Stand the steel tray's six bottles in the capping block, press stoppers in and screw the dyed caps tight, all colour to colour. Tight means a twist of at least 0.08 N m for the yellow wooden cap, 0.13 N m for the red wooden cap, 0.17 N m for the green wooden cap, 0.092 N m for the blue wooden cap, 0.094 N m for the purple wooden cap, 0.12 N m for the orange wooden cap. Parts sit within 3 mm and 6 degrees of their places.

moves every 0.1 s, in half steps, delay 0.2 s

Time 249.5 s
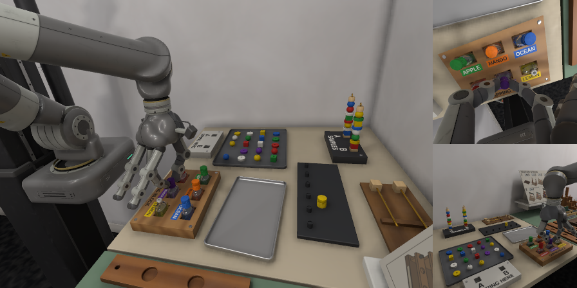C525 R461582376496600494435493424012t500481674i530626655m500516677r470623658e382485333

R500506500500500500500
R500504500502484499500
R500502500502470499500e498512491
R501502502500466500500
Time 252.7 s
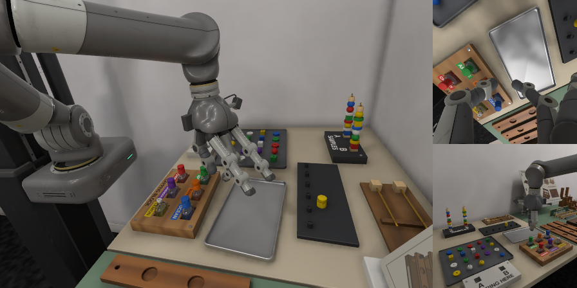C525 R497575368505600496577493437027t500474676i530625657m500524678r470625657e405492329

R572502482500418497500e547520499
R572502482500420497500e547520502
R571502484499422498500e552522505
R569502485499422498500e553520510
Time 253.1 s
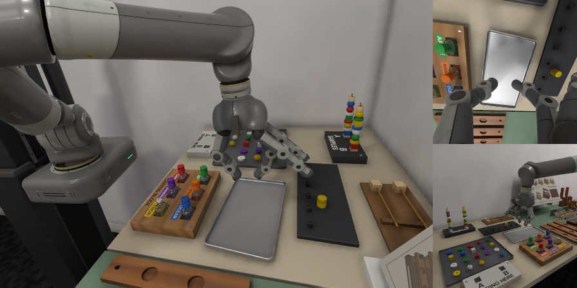C525 R513575364507600500600493494027t500474676i530625657m500524678r470625657e417497329

R569502485499424498500e553520513
R568502483499426498500e555520516
R566502485499426498500e556518520
R566502485499426498500e557518525
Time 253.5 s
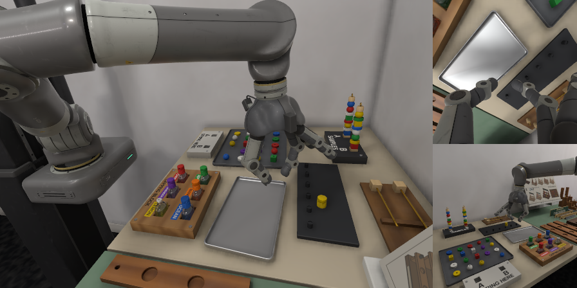C525 R529575361506600504586493550027t500474676i530625657m500524678r470625657e430502331

R566502485499426498500e560520529
R563508487499430498500e559522531
R559516488499436498500
R544522492499452498500
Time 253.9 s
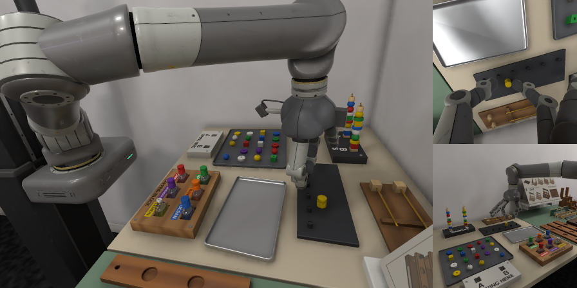C525 R543575358503600507547493588027t500474676i530625657m500524678r470625657e443508337

R524526495499474498500
R508520497499490498500
R502510499
R501504502
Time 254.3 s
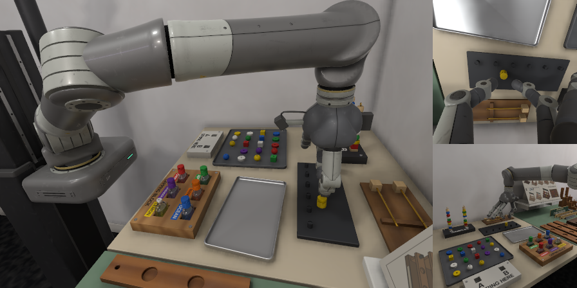C525 R549580356501600507524493597027t500474676i530625657m500524678r470625657e450511341

hold
hold
R498508501
R498516501
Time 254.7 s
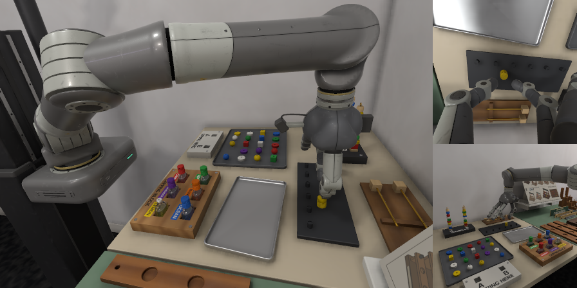C525 R549580356502600507524493597027t500474676i530625657m500524678r470625657e450512341

R500530500
R501540502
R501540502e503522490
R500532500
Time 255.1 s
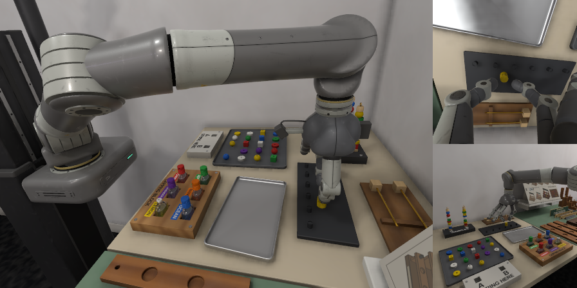C525 R549586357502600507524493597027t500474676i530625657m500524678r470625657e450514340

R500520500
hold
hold
R499502498
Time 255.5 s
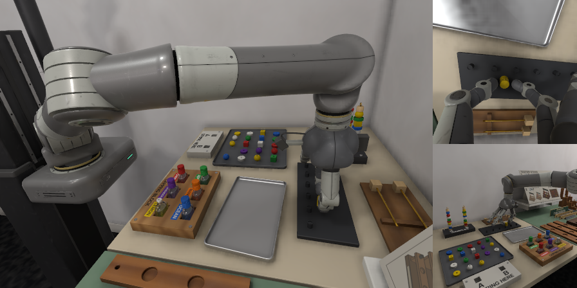C525 R549590357502600507524493597027t500474676i530625657m500524678r470625657e451517338

Rt500504500m500496500
hold
Rt500504500
Rt500504500m500496500
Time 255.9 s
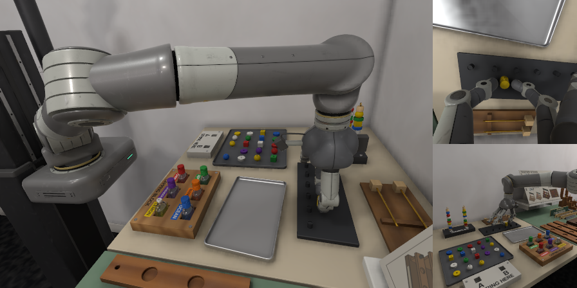C525 R549590357502600507524493597023t500476676i530625657m500522678r470625657e450517338

Rt500504500m500496500
Rt500504500
Rt500502499m500496499r500499501
Rt500509496i500496503m500486494r500494505
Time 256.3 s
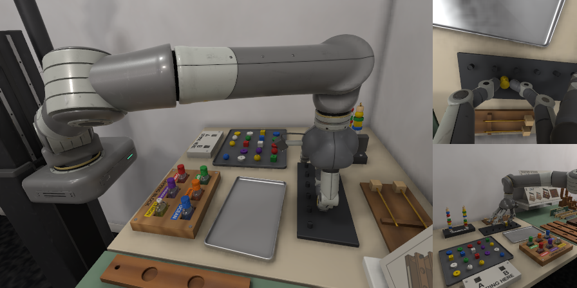C525 R549590357502600507524493597017t500479676i530625657m500519678r470625657e450517338

Rt500515494i500493506m500476489r500493506
Rt500516493i500493506m500474488r500492506
Rt500516494i500492506r500492506
Ri500492506r500492506
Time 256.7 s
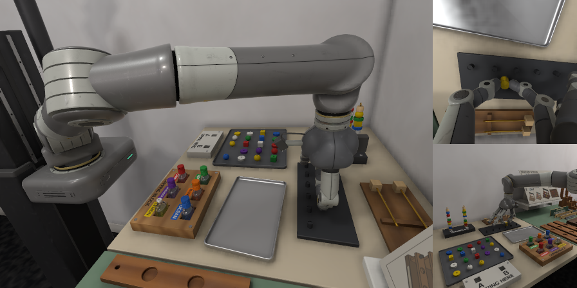C525 R549590357502600507524493597013t500480675i530619661m500517677r470618662e450517338

Ri500492506r500492505
Ri500492505r500492505
Ri500497502r500499501
Ri500510493r500510493
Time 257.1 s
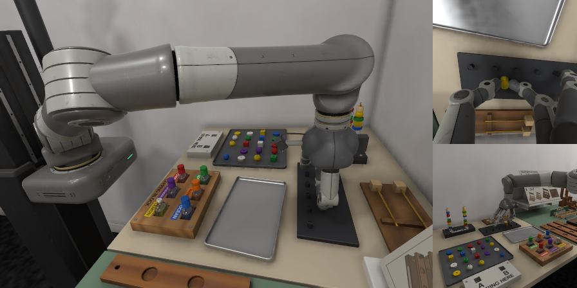C525 R549590357502600507524493597013t500481675i530610668m500517677r470609669e450517338

Ri500510493
Ri500509493r500510492
Ri500504497r500509492
Ri500504497
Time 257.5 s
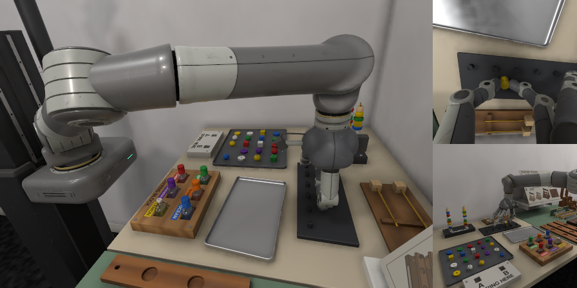C525 R549590357502600507524493597013t500481675i530616664m500517677r470618662e450517338

Rr500504497
Ri500504497r500501500
hold
hold
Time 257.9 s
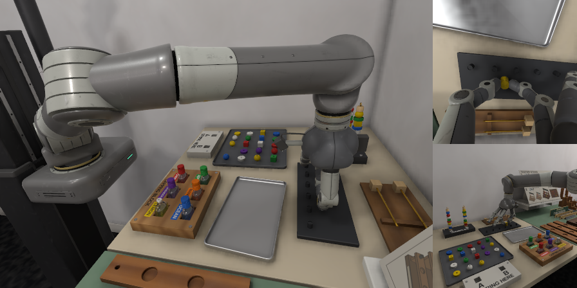C525 R549590357502600507524493597013t500481675i530620661m500517677r470625657e450517338

R496492501
R488480501500496500500
R466468501500490500500
R438466502500486500500
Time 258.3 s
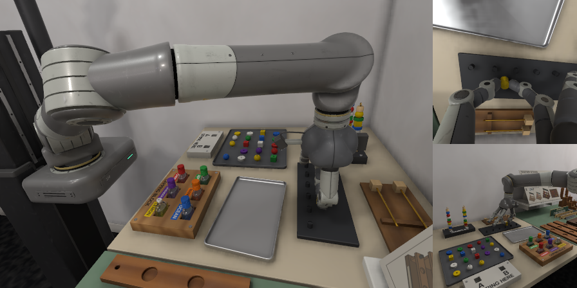C525 R548588357502600507523493597013t500481675i530620661m500517677r470624658e449515338

R413472501500480500500e424462463
R398480505500476500500e413466458
R392484504501474502500e408466462
R390484504501472502500e407466471
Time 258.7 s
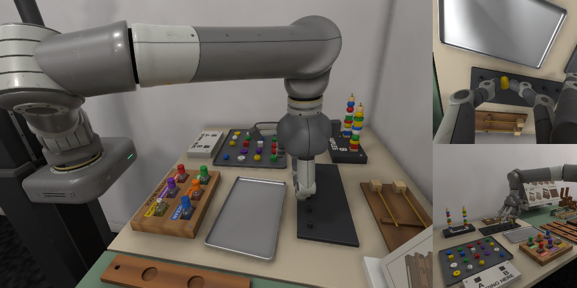C525 R531581357502600506509493599013t500481675i530620661m500517677r470624658e434507330

R390486504501472502500e406470476
R390486504501474502500e405472482
R390484504500474503500e406474486
R390484504501474504500e406478492
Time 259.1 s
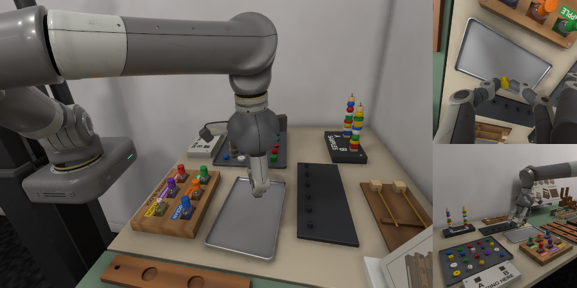C525 R507577358501600507488494599013t500481675i530620661m500517677r470624658e412501324

R391486506502474503500e404482496
R391486506501474502500e400486501
R390486504500472503500e398488505
R391486506500474503500e399492509
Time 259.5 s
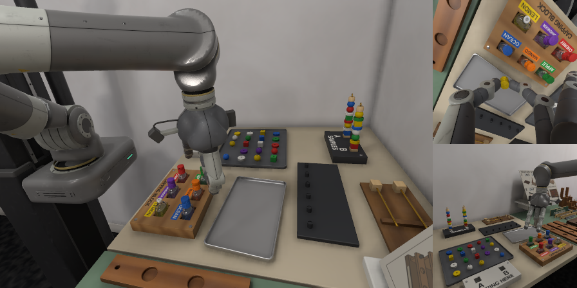C525 R483574359500600506469494595013t500481675i530620661m500517677r470624658e390497323

R402486504501476502500e409498512
R417490503502480503500e423500514
R443494501501486504500e449500512
R466496501500492503500
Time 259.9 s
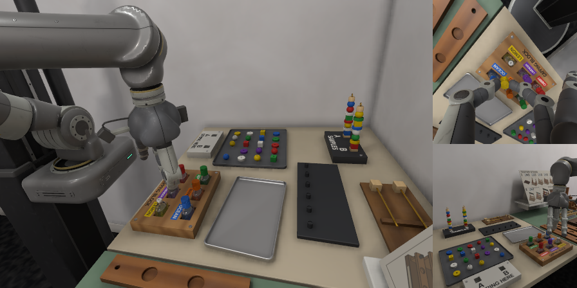C525 R461571360498600506452494588013t500481675i530620661m500517677r470624658e369497325

R484500502
hold
R503502500501500502500
hold
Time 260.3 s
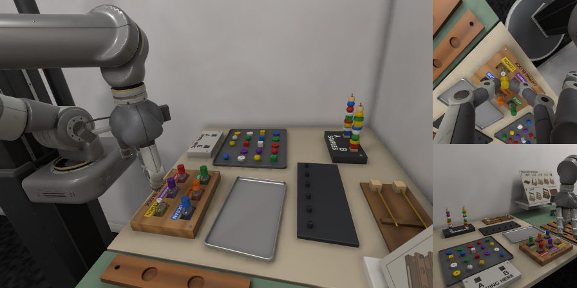C525 R456570360497600506449494586013t500481675i530620661m500517677r470624658e365497326

R500502500500498500500i500503498r500503497
R500506500500492500500t500512496m500481492
R500512500500484500500
R502522499500468500500i500504497
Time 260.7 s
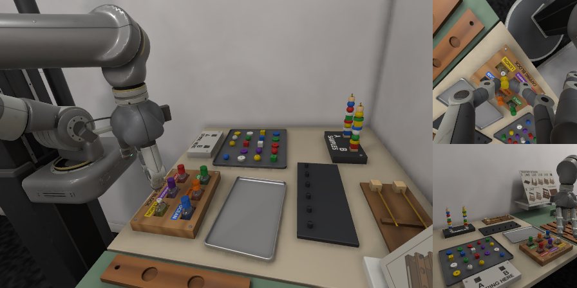C525 R457570360497600506447493584013t500480675i530621660m500517677r470625656e365497326

R502528499500456500500i500505496
R502528499500458500500
R500526500500466500500
R500524500500480500500
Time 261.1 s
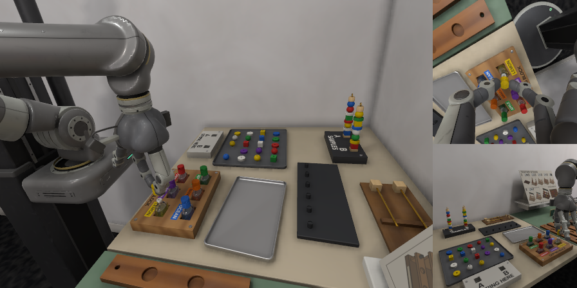C525 R457575360495600505425493566014t500480675i530625656m500517677r470626655e367499324

R500522500500492500500
R500520500
R500516500
R500510500
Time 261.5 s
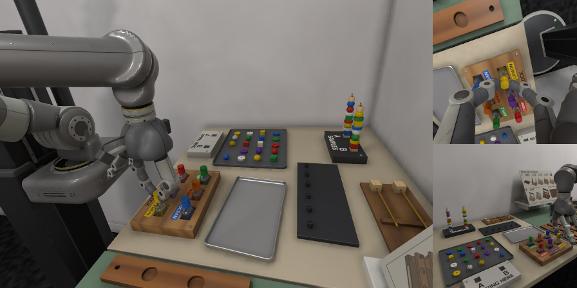C525 R457580360494600505419493558014t500480675i530626655m500517677r470626655e369500323

hold
hold
R500506500500514500500e498506497
R500506500500532500500
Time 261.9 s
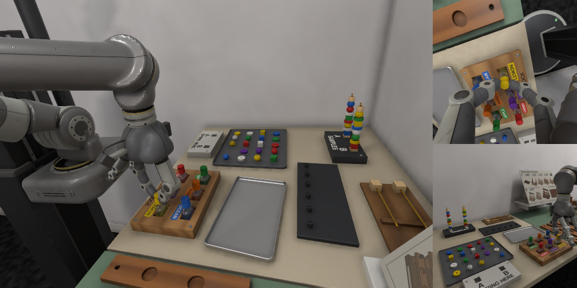C525 R457580360495600505419493559013t500480675i530626655m500517677r470626655e369501323

R500504500500556500500
R498504501500580500500e484502502
R497506500500592500500
R497506500501594502500
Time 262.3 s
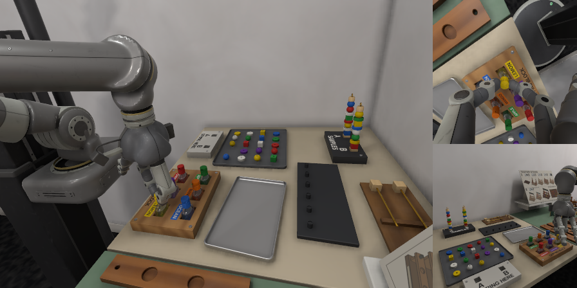C525 R457580360497600506449493586013t500480675i530626655m500517677r470627655e367501323

R500504500500592500500e482502506
R500504500500594500500
R500504500500594500500
R500506500500594500500e483494508
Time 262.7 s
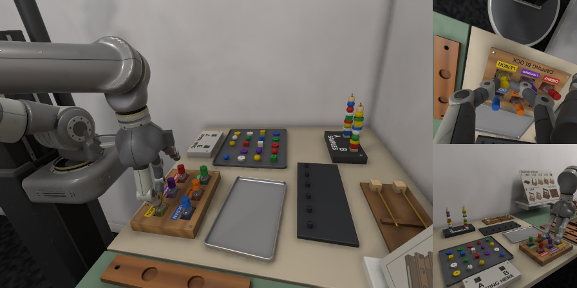C525 R457581360501600507517493598013t500480675i530626655m500517677r470627655e363501324

R500506500502594499500
R500504500502594499500
R500506500500594500500
R498506501500594500500e494484512
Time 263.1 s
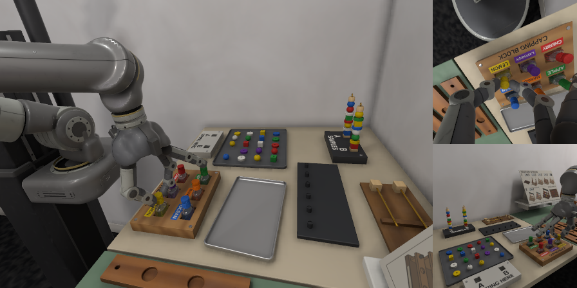C525 R457581360506600504577493563013t500480675i530626655m500517677r470627655e360499326

R501504502502594499500
R501506502502594499500
R501506502500594500500
R500504500500592500500e506476518
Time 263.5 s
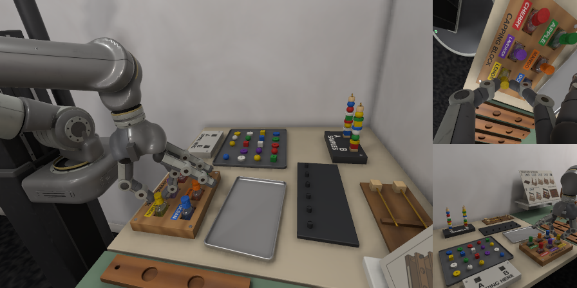C525 R457581360507600500600493497013t500480675i530626655m500517677r470627655e360495329

R502504499500592500500
R502506499500594500500
R503506500500596500500e513470520
R501504502500598500500
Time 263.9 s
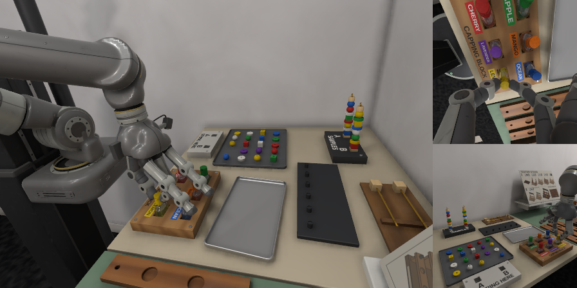C525 R457581360505600495574493433013t500480675i530626655m500517677r470627655e363489334

R502504499499598498500e516474521
R503506500499598498500
R502506499500598500500
R502504499500600500500
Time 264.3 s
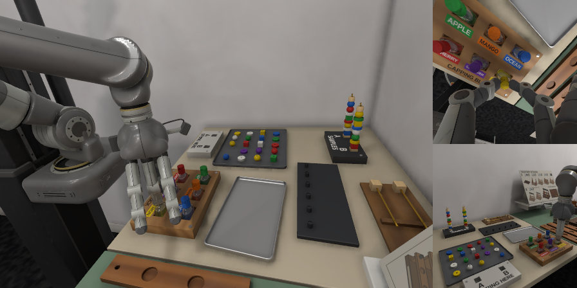C525 R457581360501600493510493401013t500480675i530626655m500517677r470627655e366483338

R502504499500604500500e515474526
R502506499500606500500
R502506499500604500500
R502504499500598500500e511476527
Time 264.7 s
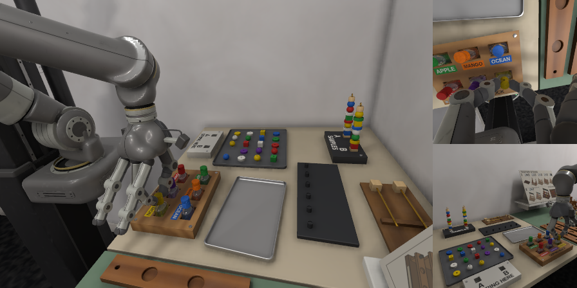C525 R457581360495600495437493423013t500480675i530626655m500517677r470627655e370477344

R500504500500582500500
R500506500500556500500
R500504500500532500500
R500504500500514500500
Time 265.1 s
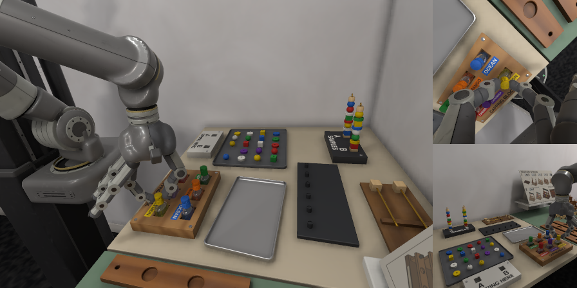C525 R457581360493600498404493472013t500481675i530626655m500517677r470627655e372472349

hold
hold
Rt500507498m500489496
R500502500t500501500m500499500
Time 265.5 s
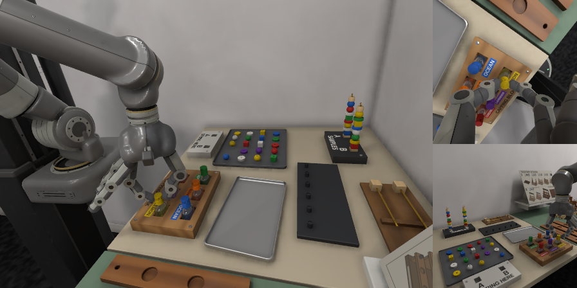C525 R457581360493600499403493478013t500480675i530626655m500517677r470627655e372472350

Rt500499500m500501500
R500502500500498500500t500497500m500502500
R502502499500488500500t500496500m500503500
R500502500500472500500e495510486
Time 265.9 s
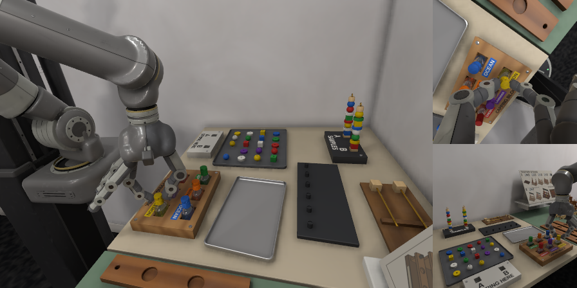C525 R457581360493600499403493477017t500479676i530626655m500519677r470627655e372472350

R500502500500444500500
R500502500500418500500t500498500m500501500
R500502503500404500500i500499501m500502500r500499501e487524473
R500502503500398500500t500498500
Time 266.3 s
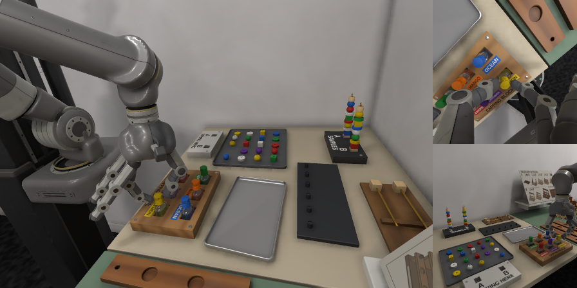C525 R457581360495600496420493440023t500476676i530626655m500522677r470627655e371475346

R500504500500396500500
R499504498500398500500i500499501r500499501e479528473
R497502500500400500500
R499502498500402500500
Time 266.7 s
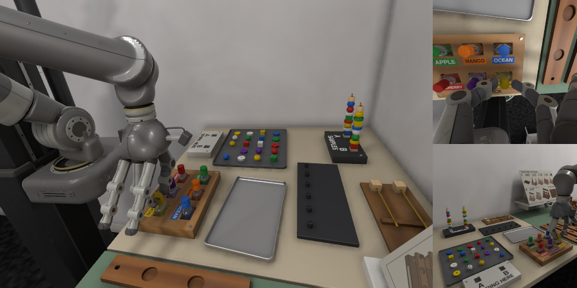C525 R457581360499600493486493401026t500474676i530626656m500523678r470626656e368481339

R500502500500404500500
R500502500500404500500e480532477
R498502501500404500500m500501501
R500502500500406500500
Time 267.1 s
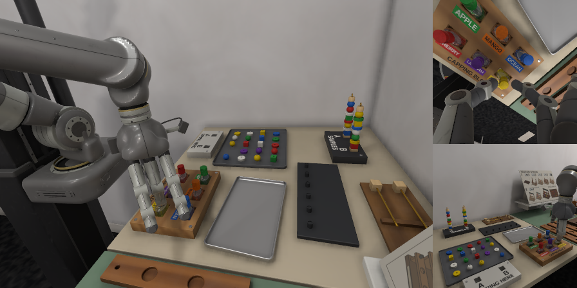C525 R457581360504600495557493418026t500474676i530625657m500523678r470625656e363487334

R500502500500408500500
R502504499500408500500e489528479
R502504499500408500500e494542469
R500502500500410500500e499572450
